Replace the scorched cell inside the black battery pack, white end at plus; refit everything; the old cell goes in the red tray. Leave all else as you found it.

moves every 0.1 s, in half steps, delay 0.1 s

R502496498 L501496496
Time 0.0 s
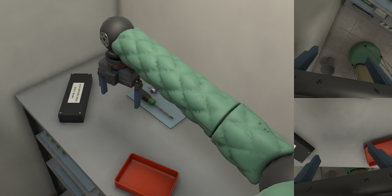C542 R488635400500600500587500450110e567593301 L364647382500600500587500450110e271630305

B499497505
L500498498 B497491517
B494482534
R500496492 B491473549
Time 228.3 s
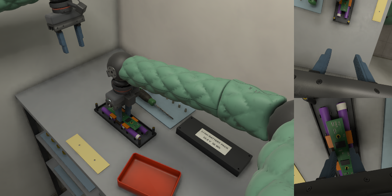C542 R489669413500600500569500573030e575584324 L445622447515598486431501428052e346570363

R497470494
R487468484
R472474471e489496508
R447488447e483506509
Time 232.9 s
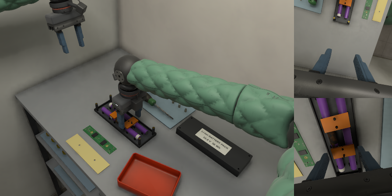C542 R494669407500600500569500573067e582583319 L445622447515598486431501428052e346570363

R500500498
hold
R500496498500500500483
hold
R500498498
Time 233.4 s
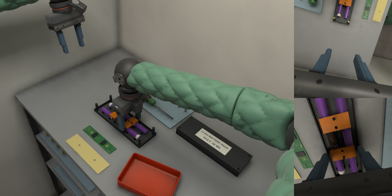C542 R495670407500600500569500573067e582584319 L445622447515598487431501428052e346570363

hold
hold
R500498498500500500494
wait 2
R500494498
R500488498
R500476498
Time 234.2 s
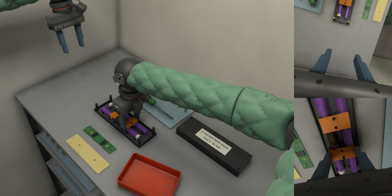C542 R495670407500600500569500573054e582584319 L445622447515598486431501428052e346570363

R499468496e494488509
R505466493
R513466485
R536478465
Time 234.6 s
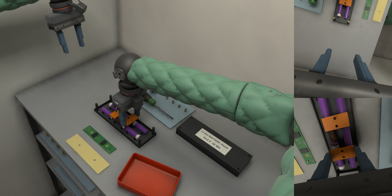C542 R495665407500600500569500573054e583581319 L445622447515598486431501428052e346570363

R558488442
R583502421
R590510416e568496430
R584528419e559500434
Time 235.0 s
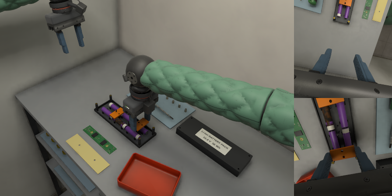C542 R506662397500600501569499573054e595579309 L445622447515598486431501428052e346570363

R570542432
R541548458
R522548477
R504534491
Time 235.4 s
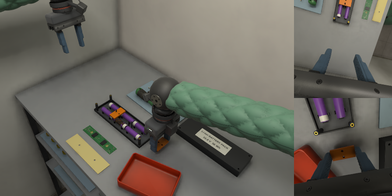C542 R521670384500600500569500573054e606580296 L445622447515598487431501428052e346570363

R501518496
hold
hold
hold
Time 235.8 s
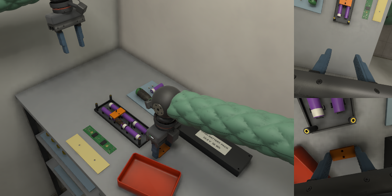C542 R522675383500600500569500573054e606582295 L445622447515598486431501428052e346570363

hold
hold
hold
R498498498500500500510
R498498498500500500509
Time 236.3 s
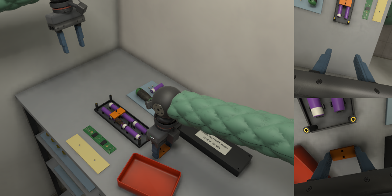C542 R522675382500600500569500573054e606582295 L445622447515598486431501428052e347570363

hold
hold
hold
hold
R498494498
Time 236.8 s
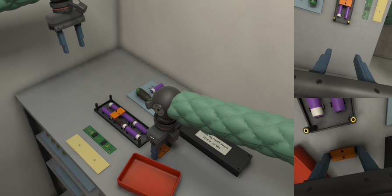C542 R522676383500600500569500573063e606582295 L445622447515598486431500428052e346570363

R498490498
R498480498
R498470498
R493458505
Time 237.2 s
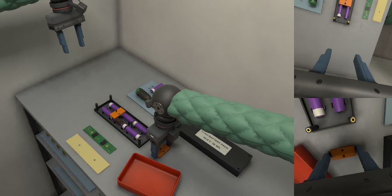C542 R522673383500600500569500573063e606581295 L445622447515598486431501428052e346570363

R480452514e485486527
R461450532500500500504e468488547
R441454552e450494567
R425466567
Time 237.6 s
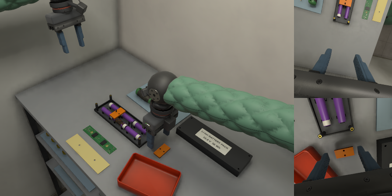C542 R517665387500600500569500573067e605578298 L445622447515598487431501428052e346570363

R415476575
R409484580500502500500
R407488581
R413490578502502500500e401510580
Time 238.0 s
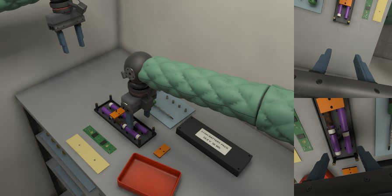C542 R500661403500600499569501572067e591579314 L445622447515598486431500428052e346570363

R422490570e404504573
R436490559
R456496537
R475498521
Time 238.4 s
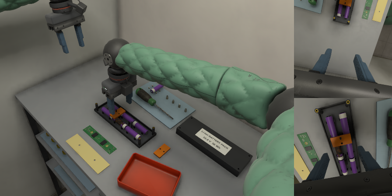C542 R485660417500600500570500572067e574579327 L445622447515598486431501428052e346570363

hold
hold
hold
hold
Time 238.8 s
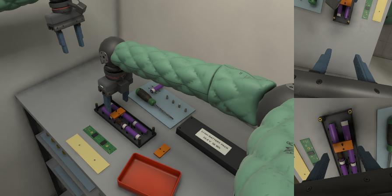C542 R483660419500600500570500572067e570580329 L445622447515598486431501428052e346570363

R500508498
R500520498
R499536496500498500500
R499544496
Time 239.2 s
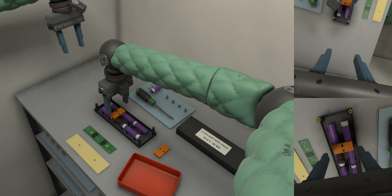C542 R483663419500600500570500572067e570581329 L445622447515598486431501428052e346570363

R500538498
R500520500
R500508498
hold
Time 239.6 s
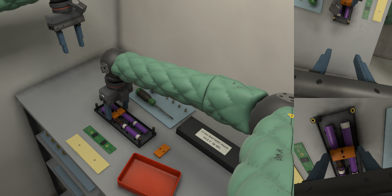C542 R482670419500600500569500572067e568585329 L445622447515598486431501428052e346570363

hold
R502496498500500500483
hold
hold
hold
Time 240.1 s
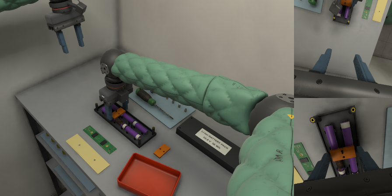C542 R483670419500600500569500572054e568585329 L445622447515598486431501428052e346570363

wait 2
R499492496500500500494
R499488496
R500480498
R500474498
